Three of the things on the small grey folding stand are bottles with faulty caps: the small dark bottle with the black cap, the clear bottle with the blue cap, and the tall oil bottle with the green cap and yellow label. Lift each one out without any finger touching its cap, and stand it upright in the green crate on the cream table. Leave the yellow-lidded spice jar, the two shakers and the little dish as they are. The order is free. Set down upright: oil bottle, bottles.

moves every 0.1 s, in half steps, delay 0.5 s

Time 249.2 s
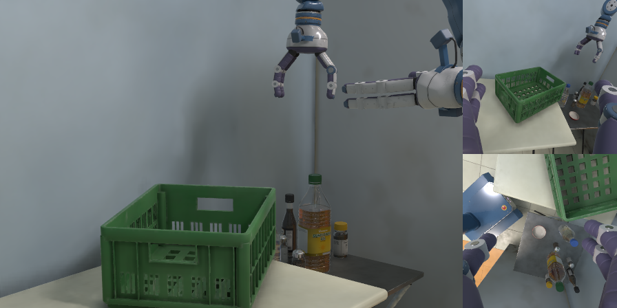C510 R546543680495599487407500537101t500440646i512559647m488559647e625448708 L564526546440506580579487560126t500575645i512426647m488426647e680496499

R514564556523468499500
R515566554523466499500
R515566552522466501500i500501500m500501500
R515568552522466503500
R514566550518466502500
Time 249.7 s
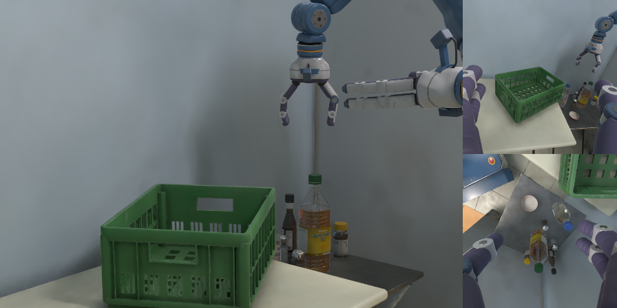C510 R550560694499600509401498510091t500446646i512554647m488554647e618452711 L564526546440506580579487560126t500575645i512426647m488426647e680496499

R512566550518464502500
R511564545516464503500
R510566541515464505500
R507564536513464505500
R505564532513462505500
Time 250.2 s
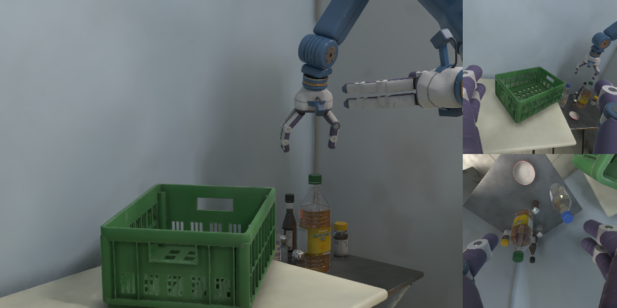C510 R552578707494596527402499479099t500441646i512558647m488558647e610460716 L564526546440506580579487560126t500575645i512426647m488426647e680496499

R501564525511462506500
R494564517509462508500
R488564510509462508500
R483566502507462508500
R477568501505466507500
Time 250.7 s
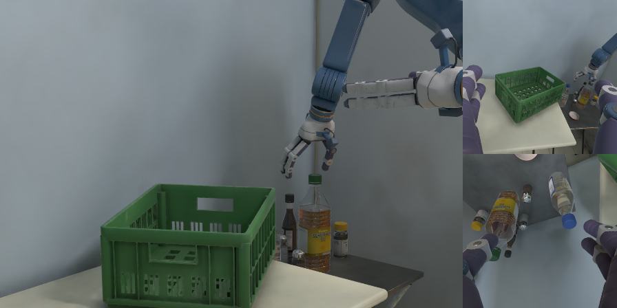C510 R551595716480592534414501449099t500441646i512558647m488558647e604472726 L564526546440506580579487560126t500575645i512426647m488426647e680496499

R474568505503474505500
R477560509501484504500
R483544511
R492524510
hold
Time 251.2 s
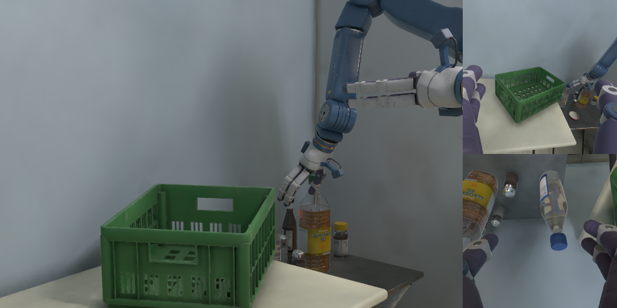C510 R546614718462587530438500421099t500441646i512558647m488558647e593487725 L564526546440506580579487560126t500575645i512426647m488426647e680497499

hold
R505498505
hold
R501506504
R495516503
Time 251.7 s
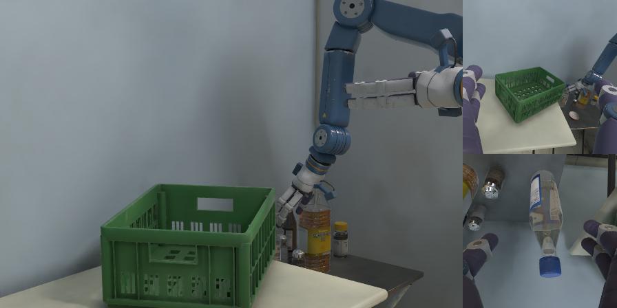C510 R541624719459587528444500417099t500441646i512558647m488558647e587495720 L564526546440506580579487560126t500575645i512426647m488426647e680497499

R489534504
R480550506t500501500i500499500m500499500
R477560513t500503500i500498500m500498500
R476562517t500512501i500491501m500491501
R480556518502500500500t500504500i500495500m500495500
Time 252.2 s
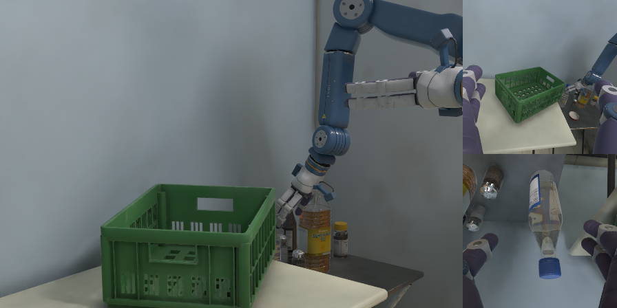C510 R540626719458587528444499417099t500441646i512558647m488558647e586496719 L564526546440506580579487560126t500575645i512426647m488426647e680496499

R486544517t500503500i500496500m500496500
R491532514t500503499i500497499m500497499
R496522511t500501500i500496500m500496500
R500516510t500501500i500495500m500495500
R502512511t500502500i500496500m500496500
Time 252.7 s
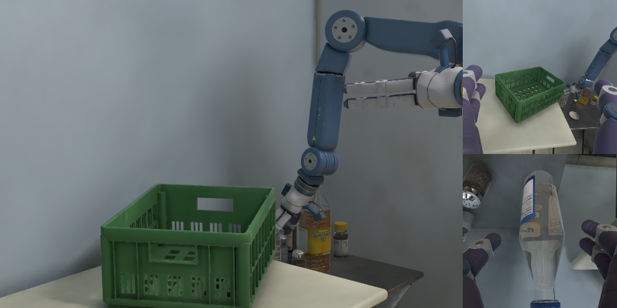C510 R533639721459587528444500417089t500447646i512554647m488554647e580507711 L563526546440506580579487560126t500575645i512426647m488426647e680497499

R504506509t500503500
Rt500501500i500499500m500499500
Rt500504500i500496500m500496500
Rt500499500i500499500m500499500
Rt500506500i500494500m500494500
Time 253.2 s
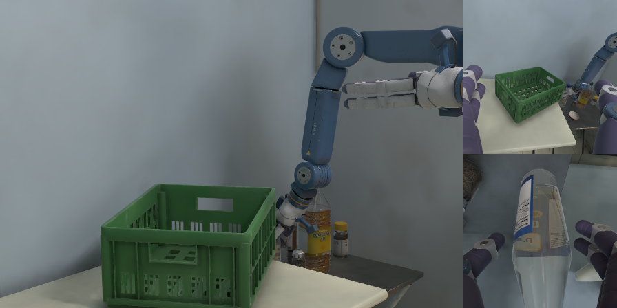C510 R530647723458586528444500417080t500450646i512548647m488548647e578517707 L564526546440506580579487560126t500575645i512426647m488426647e680496499

Rt500504500i500494500m500494500
Rt500511500i500488500m500488500
Rt500511500i500488500m500488500
Rt500511500i500494500m500501500
Rt500504499m500497499
Rt500513497i500490498m500489498
Rt500520495i500481496m500479496
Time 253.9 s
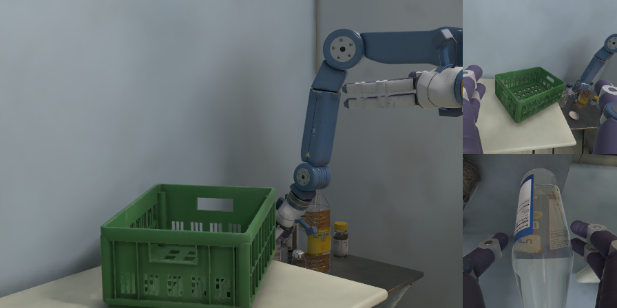C510 R530647723458586528444500417069t500455646i512542647m488542647e578517707 L564526546440506580579487560126t500575645i512426647m488426647e680496499

Rt500521494i500480495m500479496
Rt500524494i500478496m500477496
hold
Ri500479496
hold
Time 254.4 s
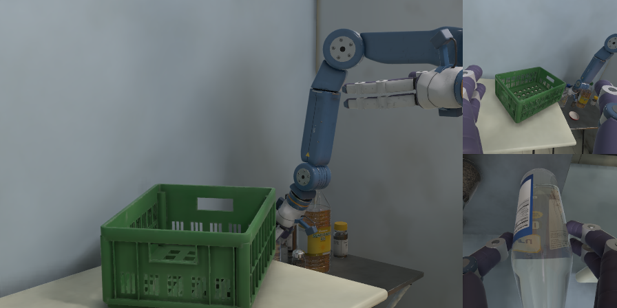C510 R530647723458586528444500417057t500463645i512537647m488539646e578517707 L564526546440506580579487560126t500575645i512426647m488426647e680496499

R507490506
R507474506
R505446507
R500418508502500500500
R500394510
R495386515
R490384518500498500500
R488392520
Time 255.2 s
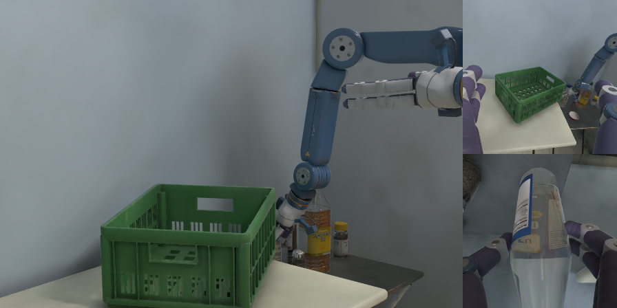C510 R530646724459587528444500417055t500463645i512535647m488537647e578516708 L563526546440506580579486560126t500575645i512426647m488426647e680497499

R486392517502498500500
R485392513502496500500
R482386506502496498500
R482382500502496500500
R477380491502494500500
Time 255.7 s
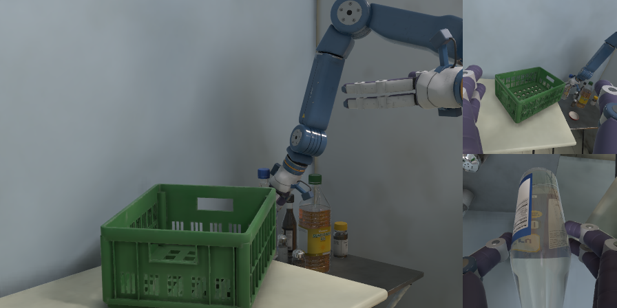C510 R527623726459587527445500417055t500463645i512535647m488537647e586497720 L564526546440506580579487560126t500575645i512426647m488426647e680496499

R477382485500492500500
R473384474500490500500
R471388465502490500500
R467394452502488500500
R463406443500486502500
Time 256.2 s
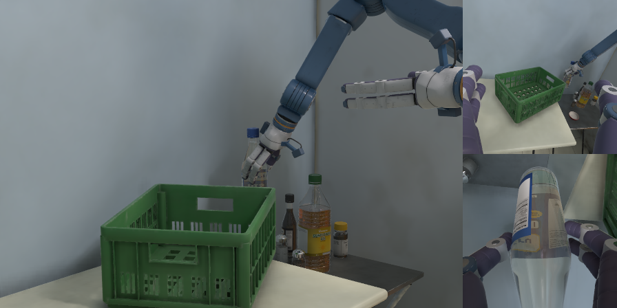C510 R520596727458587526448500415055t500463645i512535647m488537647e599482730 L563526546440506580579487560126t500575645i512426647m488426647e680496499

R459422432500484502500
R455440423500482502500
R452464412502480502500
R449490405500480502500
R446518407500478502500
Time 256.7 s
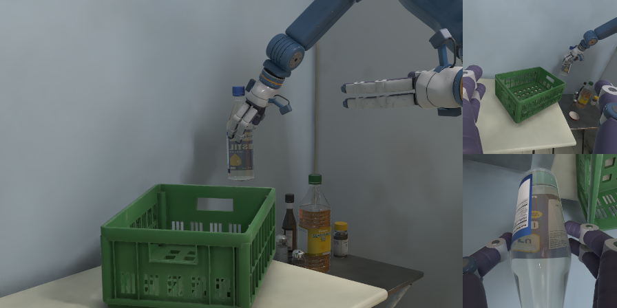C510 R510569719456587522456501410055t500463645i512535647m488537647e605468722 L563526546440506580579487560126t500575645i512426647m488426647e680496499

R447540415500478502500
R448560427500480502500
R450574440500482502500
R455584453500484502500
R459590464500486502500
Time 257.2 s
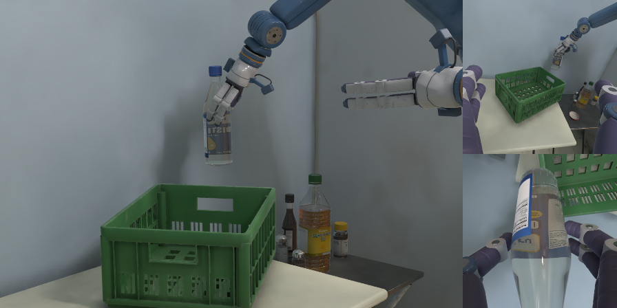C510 R495558696453587514472501404055t500463645i512535647m488537647e596466696 L563526546440506580579487560126t500575645i512426647m488426647e681497499

R473602474500488502500
R491612484500490500500
R506612493500492498500
R513596499500496498500
R518570504
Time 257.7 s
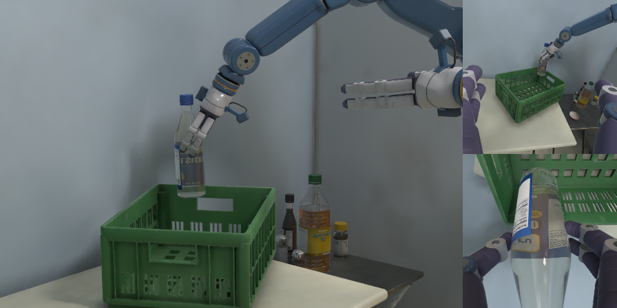C510 R480575680452587507487501401055t500463645i512535647m488537647e584482685 L563526546440506580579486560126t500575645i512426647m488426647e681497499

R527556506
R531540509
R535532508501500496500
R535528508
R538524506
